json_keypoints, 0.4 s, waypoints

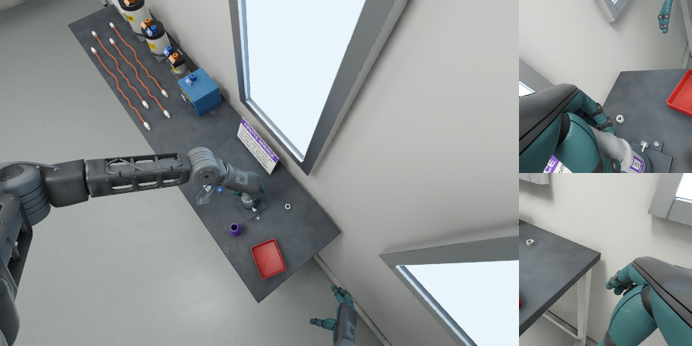R 178 -201 68, 17 38 -91, 91 -42 0, 96, tips 15 -12 123, 21 106 124, 4 106 125, -13 107 122. L 424 112 159, 2 0 -100, -24 97 0, 26, tips 14 -22 124, 25 -63 126, 6 -64 125, -10 -43 56. Base. Camera 214 15 934, 35 10 -93, 27 -96 0
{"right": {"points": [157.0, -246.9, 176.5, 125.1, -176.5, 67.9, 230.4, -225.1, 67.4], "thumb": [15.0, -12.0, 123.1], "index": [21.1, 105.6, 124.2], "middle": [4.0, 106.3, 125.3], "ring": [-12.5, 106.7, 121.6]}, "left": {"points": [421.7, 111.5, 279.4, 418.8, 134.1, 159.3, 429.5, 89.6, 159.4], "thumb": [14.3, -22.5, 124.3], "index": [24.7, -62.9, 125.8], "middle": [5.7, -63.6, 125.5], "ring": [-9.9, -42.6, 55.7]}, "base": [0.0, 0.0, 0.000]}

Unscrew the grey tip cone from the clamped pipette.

{"right": {"points": [156.8, -248.0, 175.2, 125.6, -176.0, 67.5, 230.5, -225.4, 66.5], "thumb": [14.9, -12.0, 123.1]}, "left": {"points": [420.4, 113.0, 281.4, 411.2, 122.3, 161.1, 433.3, 100.3, 161.7], "thumb": [18.7, -38.6, 121.2], "index": [22.9, -53.9, 123.5], "middle": [6.2, -56.3, 122.8]}, "base": [0.3, 0.3, 0.000]}
